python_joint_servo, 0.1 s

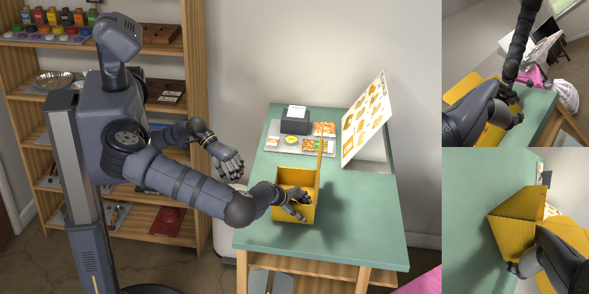R joints 72 30 -110 90 9 -34 20, 620 -75 875, 68 -25 -69, 25 96 -10, 33, tips 15 23 124, 21 73 125, 4 68 125, -12 67 121, -28 71 109. L joints -3 21 -25 137 34 -62 -13, 381 21 982, 26 -33 -91, -55 72 -42, 24, tips 15 -27 124, 21 -66 125, 4 -67 126, -12 -67 121, -27 -69 109. Torso joints 775. Base. Camera 208 -1282 1951, 9 84 -54, 99 -12 -2
right.servo_j([1.263, 0.519, -1.919, 1.576, 0.157, -0.595, 0.352])
right.gripper.move(0.033)
right.move_thumb(0.015, 0.023, 0.124)
right.move_index(0.021, 0.073, 0.125)
right.move_middle(0.004, 0.068, 0.125)
right.move_ring(-0.012, 0.067, 0.121)
right.move_little(-0.028, 0.071, 0.109)
left.servo_j([-0.059, 0.366, -0.438, 2.386, 0.590, -1.081, -0.219])
left.gripper.move(0.024)
left.move_thumb(0.015, -0.027, 0.124)
left.move_index(0.021, -0.066, 0.125)
left.move_middle(0.004, -0.067, 0.126)
left.move_ring(-0.012, -0.067, 0.121)
left.move_little(-0.027, -0.069, 0.109)
torso.move(0.775)
base.move(0.000, 0.000, 0.000)

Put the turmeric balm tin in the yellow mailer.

right.gripper.move(0.031)
right.move_thumb(0.015, 0.024, 0.124)
right.move_index(0.021, 0.071, 0.125)
right.move_middle(0.004, 0.069, 0.125)
right.move_ring(-0.013, 0.070, 0.121)
left.move_middle(0.004, -0.067, 0.125)
